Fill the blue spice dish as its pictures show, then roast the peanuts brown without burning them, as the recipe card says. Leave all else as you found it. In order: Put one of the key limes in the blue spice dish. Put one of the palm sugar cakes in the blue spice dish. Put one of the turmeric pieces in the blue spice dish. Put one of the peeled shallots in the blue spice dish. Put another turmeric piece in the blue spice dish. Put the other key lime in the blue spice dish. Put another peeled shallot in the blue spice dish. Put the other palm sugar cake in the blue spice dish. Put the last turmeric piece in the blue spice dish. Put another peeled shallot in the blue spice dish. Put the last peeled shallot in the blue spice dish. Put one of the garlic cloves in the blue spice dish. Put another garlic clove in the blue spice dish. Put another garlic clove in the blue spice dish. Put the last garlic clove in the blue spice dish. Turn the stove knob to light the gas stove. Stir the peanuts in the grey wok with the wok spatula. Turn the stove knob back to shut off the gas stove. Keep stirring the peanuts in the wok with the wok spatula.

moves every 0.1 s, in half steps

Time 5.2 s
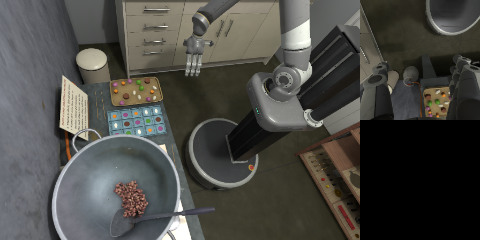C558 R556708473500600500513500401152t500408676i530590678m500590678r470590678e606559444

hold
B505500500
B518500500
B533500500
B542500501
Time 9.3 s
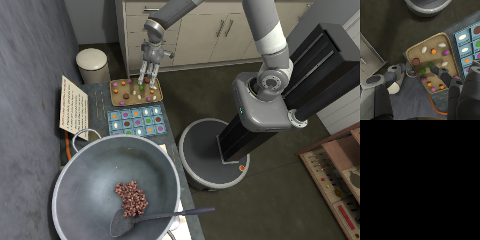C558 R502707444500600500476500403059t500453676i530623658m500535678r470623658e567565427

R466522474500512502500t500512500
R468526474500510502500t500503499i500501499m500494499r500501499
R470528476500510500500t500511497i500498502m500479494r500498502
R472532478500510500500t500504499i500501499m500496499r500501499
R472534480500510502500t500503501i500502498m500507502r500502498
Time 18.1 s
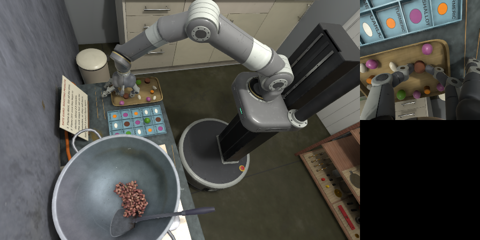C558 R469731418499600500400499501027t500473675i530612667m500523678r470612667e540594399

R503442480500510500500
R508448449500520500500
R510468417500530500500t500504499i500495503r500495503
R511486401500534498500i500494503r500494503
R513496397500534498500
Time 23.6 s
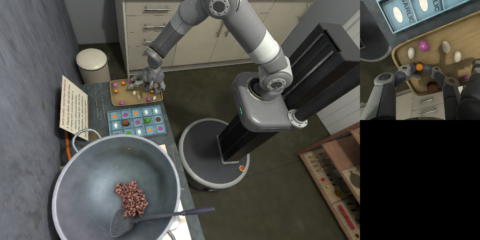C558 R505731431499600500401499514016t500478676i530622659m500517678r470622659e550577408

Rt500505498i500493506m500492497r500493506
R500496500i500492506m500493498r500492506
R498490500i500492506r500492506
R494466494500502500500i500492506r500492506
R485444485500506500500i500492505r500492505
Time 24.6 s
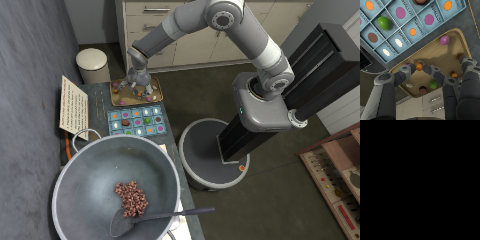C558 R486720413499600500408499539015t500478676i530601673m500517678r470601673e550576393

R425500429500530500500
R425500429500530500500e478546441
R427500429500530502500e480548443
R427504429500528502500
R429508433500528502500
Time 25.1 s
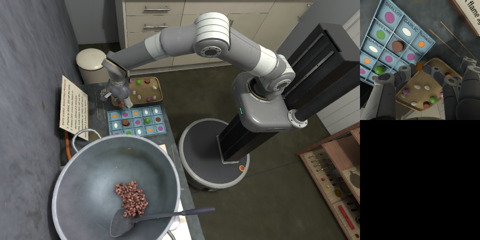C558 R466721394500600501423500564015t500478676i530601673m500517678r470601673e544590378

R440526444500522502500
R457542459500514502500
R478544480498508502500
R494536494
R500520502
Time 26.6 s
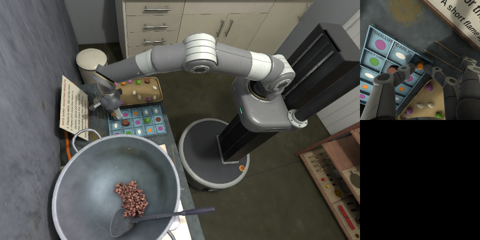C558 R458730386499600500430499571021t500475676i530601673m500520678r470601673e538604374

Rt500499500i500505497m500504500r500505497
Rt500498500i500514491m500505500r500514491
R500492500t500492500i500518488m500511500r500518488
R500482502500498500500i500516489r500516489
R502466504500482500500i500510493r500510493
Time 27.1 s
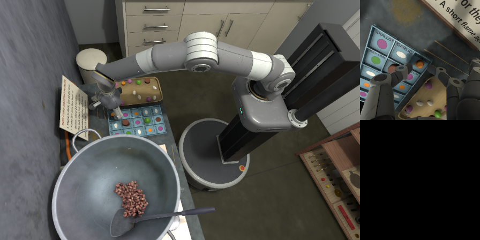C558 R458727386499600500428499569039t500468676i530620661m500530678r470620661e539603374

R505458510500462500500i500506495r500506495
R510464523500448500500i500503497r500503497
R515478537500438498500t500499500
R517492545500434498500i500505496r500505496
R519500547500434500500i500505496r500505496
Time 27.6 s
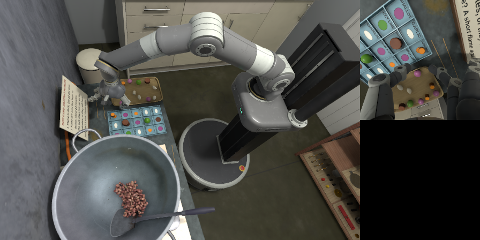C558 R461721395499600500402499521042t500466676i530621660m500532678r470621660e541594382

R520504549500436500500
R517504547500438500500
R517506539500450500500
R512502529500468500500
R507500516500484500500
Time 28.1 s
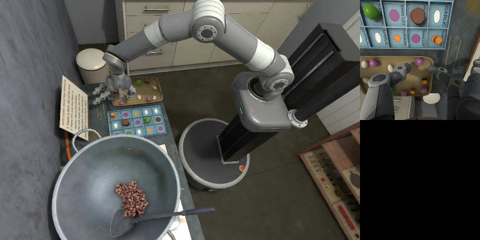C558 R465722406499600499403499475042t500466676i530625657m500532678r470625657e542590394

hold
hold
hold
R500528502t500505500m500495500
R500554504
R500550502t500505500m500495500
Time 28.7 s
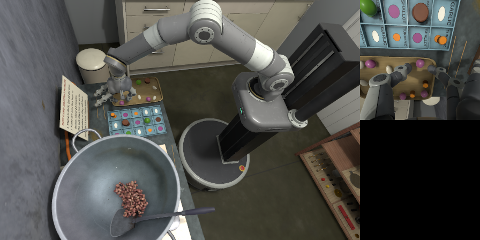C558 R466728406499600499403499475036t500469676i530625657m500528678r470625657e540594395

R500528500t500505500m500495500
R500512500t500505500m500495500
Rt500505500m500495500
Rt500505500m500495500
Rt500505500m500495500
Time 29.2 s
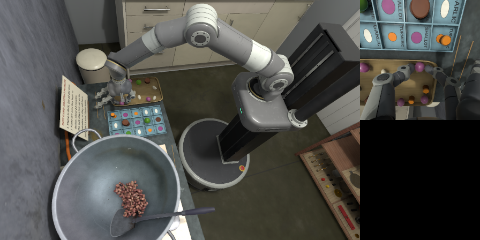C558 R466732406499600499403499475023t500475676i530625657m500522678r470625657e539596395

Rt500502500m500498500
Rt500503499i500499501m500495498r500499501
Rt500504498i500495505m500492497r500495505
Ri500493506r500493506
Rt500506498i500492507m500491497r500492507
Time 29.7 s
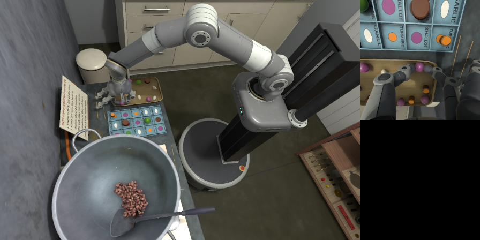C558 R466732406499600499403499475020t500477676i530621660m500520678r470621660e539596395

R500498500i500492506r500492506
R500490500502502500500i500492506r500492506
R502468498504512498500
R503450490506526498500i500494504r500494504
R508450473508542497500
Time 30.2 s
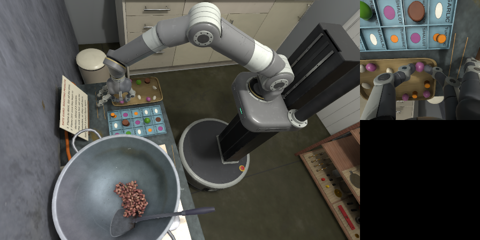C558 R466726405500600502401500485020t500477676i530611668m500520678r470611668e541592392

R513462455510552495500
R516482443514556495500i500497502r500497502
R518502439514556497500
R516528449514554499500
R510544465514550499500e497552432
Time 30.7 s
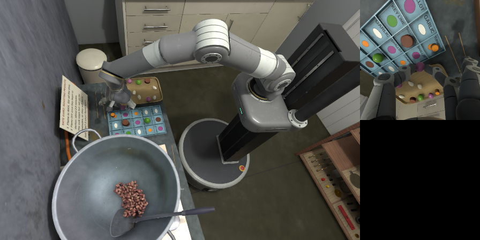C558 R470723392506599512407501537020t500477676i530606671m500520678r470606671e543594372

R505546482510532499500
R502538494504512500500
R500520502
hold
R500498498500500502500
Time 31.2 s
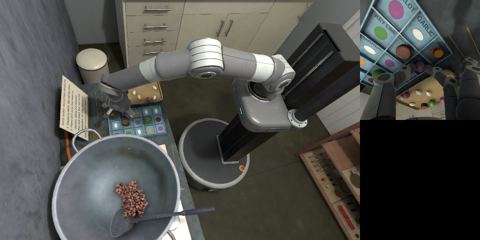C558 R471731389509598515414500550020t500477676i530606671m500520678r470606671e542602366

hold
hold
Rt500504499m500494498
R500498500t500501500m500498500
Rt500499500m500501500
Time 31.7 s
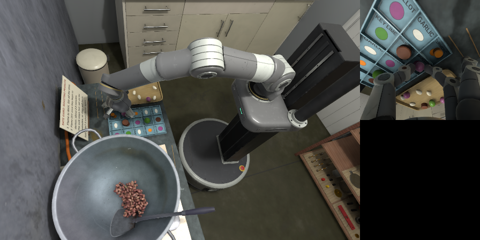C558 R471731389508598515414499551021t500476676i530606671m500521678r470606671e542601366

Rt500498500m500502500
Rt500497500m500503500
Rt500497500
Ri500508495m500503500r500508495
R500498500t500497500i500512491m500503500r500512491
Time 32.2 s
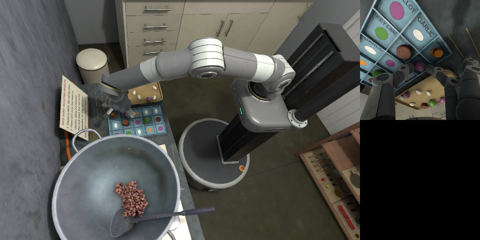C558 R471731389508598515414499550028t500473676i530610669m500524678r470610669e542601366

R500492500t500495500m500506500
R500482502t500495500i500505496r500505496
R497460512496504502500i500506495r500506495
R490444527490508507500i500506495r500506495
R476458558485514513500i500506495r500506495
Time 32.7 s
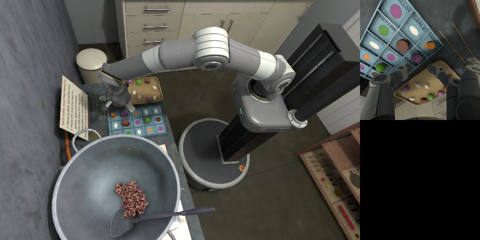C558 R469721393504599510416498554038t500468676i530615665m500529679r470615665e544595369

R464484585481518515500
R457500599479520516500
R457504599479520518500i500505496r500505496
R462504589481518515500i500505496r500505496
R469504574483514511500i500505496r500505496
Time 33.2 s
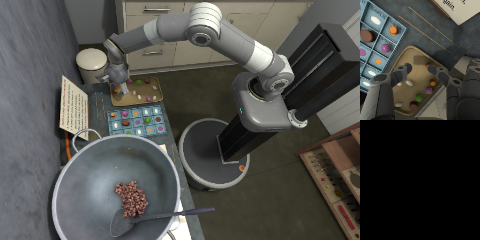C558 R458721418491599493427498568038t500468676i530620661m500530679r470620661e540594394

R476504556487510509500i500505495r500505495
R485502537492506507500i500504496r500504496
R493500517i500504496r500504496
hold
hold
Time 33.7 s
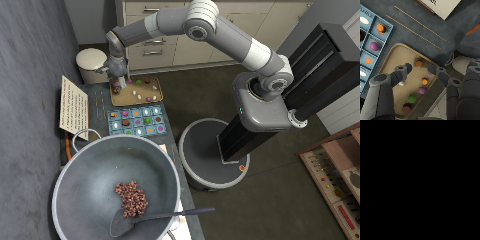C558 R455721425487598488430499571038t500468676i530621660m500530679r470621660e539596403

R500500500
R500504500t500505500i500504497m500495500r500504497
R502528498t500506500m500494500
R504550496m500494500
R502548498t500506500m500494500
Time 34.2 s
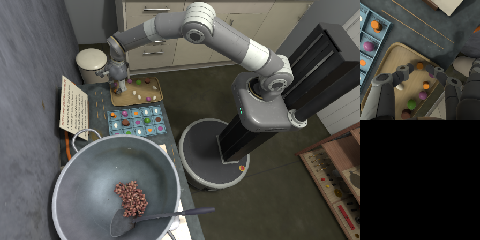C558 R455729424487598488430499571027t500473676i530624657m500524679r470624657e538600403

R500530500t500506500m500494500
R500512500t500506500m500494500
R500504500t500506500m500494500
Rt500501500m500497500
Rt500503499i500499501m500494498r500498501
Rt500505498i500494505m500491496r500494505
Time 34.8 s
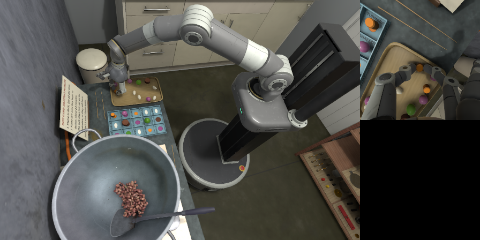C558 R455731424487598488430499571017t500478677i530625657m500519679r470624658e537602404

Ri500493506r500493506
Rt500507498i500493506m500491497r500492506
Ri500492506r500492506
Ri500492506r500492506
R500498500t500506498i500492505r500492505
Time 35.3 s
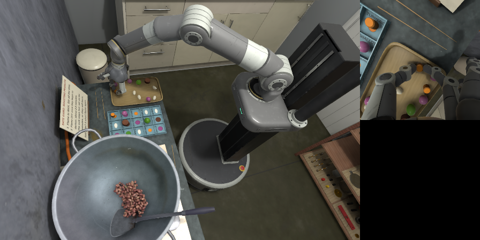C558 R455731424487598488430499571015t500479676i530613666m500518678r470613666e537602404

R502490500i500493505r500492505
R506464494500498500500i500494504r500493504
R515442485500494500500i500495503r500493504
R537448461500490500500i500498501
R560468438500486498500i500498501r500496502
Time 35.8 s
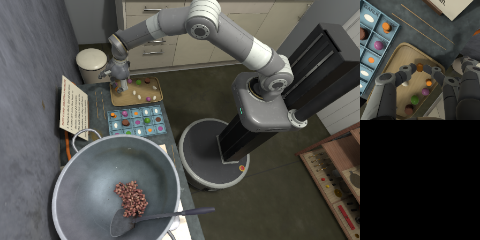C558 R460722420487598488427499568015t500479676i530605672m500518678r470602673e541592401

R569486427500484498500
R571498425500482498500i500498501
R573504427500482498500
R569510427500484498500
R556528442500486500500i500498501
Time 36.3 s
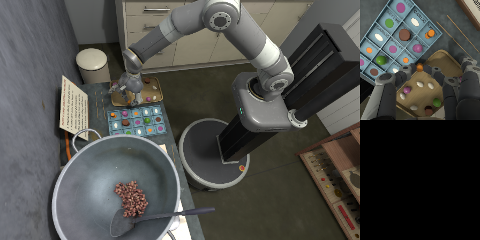C558 R479721400489598486417499556015t500479676i530603673m500518678r470600674e549578394

R539546459500488500500
R521548480500494498500
R508538493
R502522498i500498501
hold
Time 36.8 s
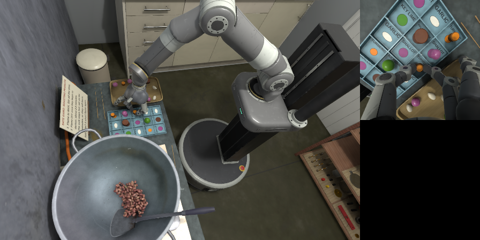C558 R485731394490599486414499551015t500479676i530601673m500518678r470600674e547582393

hold
R500498502t500504499m500493498
Rt500502499i500501500m500498499
R500498500t500499500m500501500
Rt500498500m500502500
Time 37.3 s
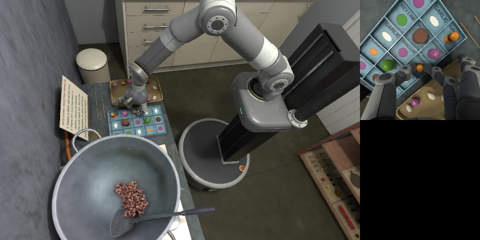C558 R485731394490599486414499551018t500478676i530601674m500519679r470600674e547582393

Rt500496500m500503500
Rt500496500m500504500
Ri500504497r500504498
R500496500t500496500i500511493m500505500r500513493
R500490500t500489499i500514491m500514499r500518489
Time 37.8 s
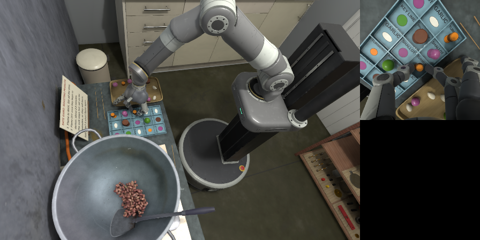C558 R485730394490599486414499551028t500473676i530608670m500524679r470608670e547581393

R500478504t500484499i500515489m500518499r500516489
R499454514i500512490m500513500r500510492
R500444532504500498500t500492500i500509492m500507500r500507494e522470492
R499460566508500495500i500506495m500502500r500505496e510486501
R497484592508500493500e495504518
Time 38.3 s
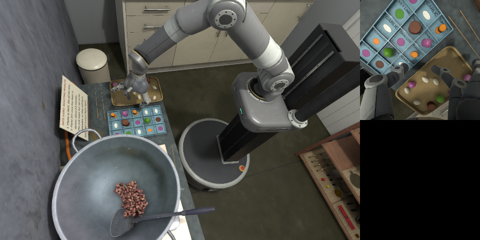C558 R484720405492599490414499551057t500459676i530624657m500539678r470624658e551576393

R498498606508500493500
R498504606510500493500r500500499
R500504606510500495500
R497504600510500495500r500503497
R499504594510500495500
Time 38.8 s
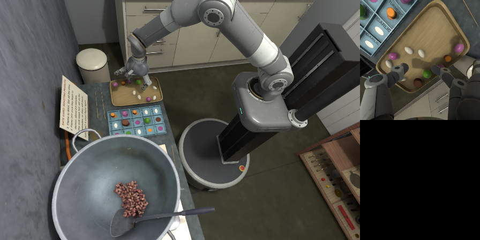C558 R484721434498600497414499551057t500459676i530624657m500540678r470621660e547581402

R497502576508500495500r500505496
R498502556r500505496
R499502536r500502498
R501500516
Rr500501499
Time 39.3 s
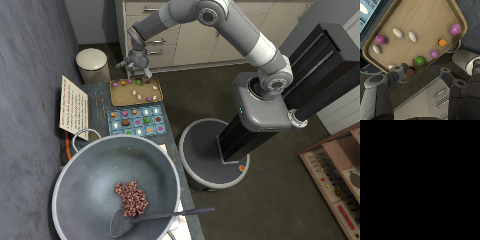C558 R484721445499600500414500551057t500459676i530624657m500540678r470623659e545584407

R500500498
hold
R502508498t500505500m500495500r500502498
R508532493
R510548493t500505500m500495500
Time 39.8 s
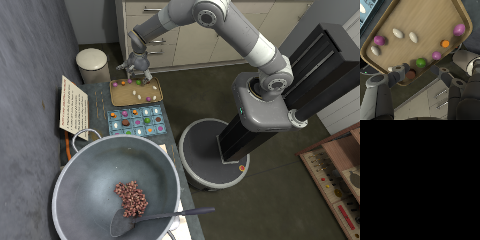C558 R485726444500600500414500551050t500462676i530624657m500536678r470623659e545586407

R504536498t500505500m500495500
R500518500t500505500m500495500r500502498
R502510498t500505500m500495500
R506512496t500505500m500495500
Rt500505500m500495500
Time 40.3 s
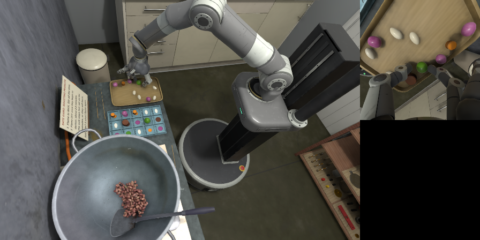C558 R486731444499600500414499551037t500469676i530624657m500529678r470622660e543589408

Rt500505500m500495500
R498500500t500505500m500495500
R496500502t500505500m500495500
Rt500505500m500495500
Rt500501500m500499500
Rt500503499i500498502m500495498r500502498
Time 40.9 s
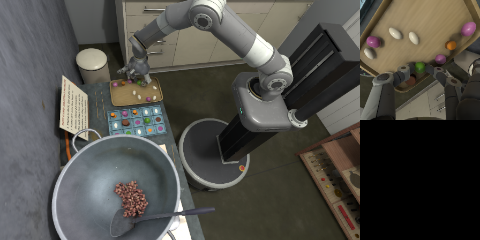C558 R485731444499600500414499551026t500474676i530624657m500524679r470622660e543589408

Rt500504498i500493506m500492497r500498502
Ri500493506r500494504
Rt500505498i500492506r500493505
Ri500492506r500494505
R500496500i500492506m500493498r500492505
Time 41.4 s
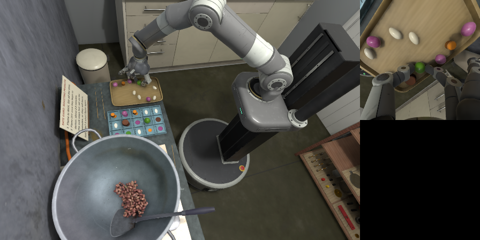C558 R485731444499600500414499551024t500475675i530615665m500522678r470615665e543590408

R500486498i500492505r500492505
R499458488i500492505
R498440470i500494504r500493504
R495452436500506500500i500493504r500493504
R491474406500510500500
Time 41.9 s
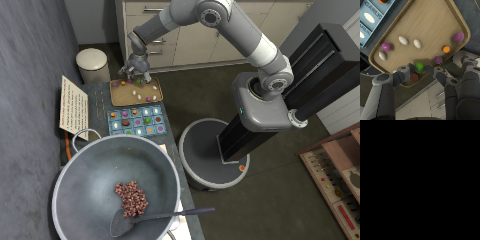C558 R485721437499600500415499552024t500475675i530604672m500522678r470603672e546582402

R490490392502510498500i500498501
R492498392502510498500i500498501
R492502394500510500500
R490500394498510500500
R492500392498510500500
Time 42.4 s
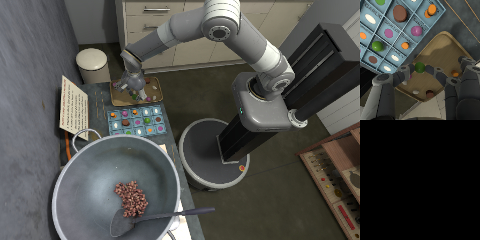C558 R482720407499600500421499561024t500475675i530600674m500522678r470601674e548580384

R492500392500510500500e511508429
R492500394500510500500
R492500394500510500500
R492502394500510500500
R491508398500508500500
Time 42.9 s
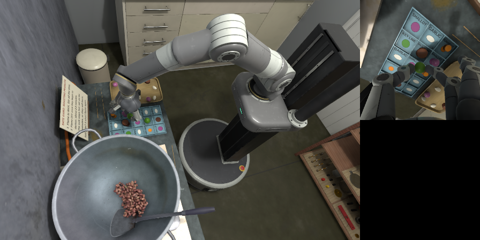C558 R480720377499600501427499569024t500475675i530600674m500522678r470601674e552583365

R494524414498506500500
R496540438498504500500
R496544468
R499536490
R500518502
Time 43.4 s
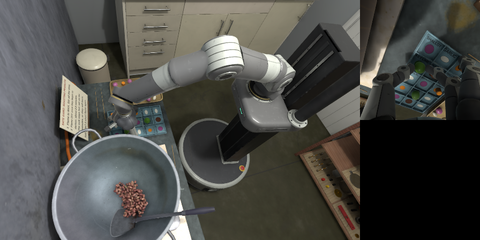C558 R479730362500600501429500571024t500475675i530600674m500522678r470601674e550592357

hold
hold
hold
Rt500503499m500495499
R500498500t500501500m500499500
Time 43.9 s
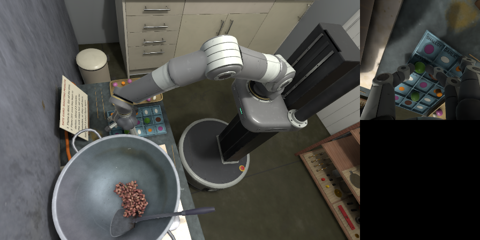C558 R479730363499600500429500571024t500475675i530600674m500523678r470601674e550592358

Rt500499500m500501500
Rt500497500m500502500
Rt500496500m500503500
Ri500502499m500503500r500502499
Ri500513492m500503500r500512493
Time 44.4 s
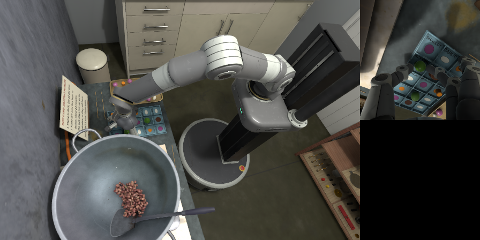C558 R479730363499600500429499571032t500471676i530601674m500526678r470602673e550592358

R500496500t500495500i500516490m500505500r500516490
R500490500t500495500i500516489m500505500r500516489
R502478504i500513490r500513490
R505458514500494500500i500509493r500509493
R512450531500482500500i500506495m500501500
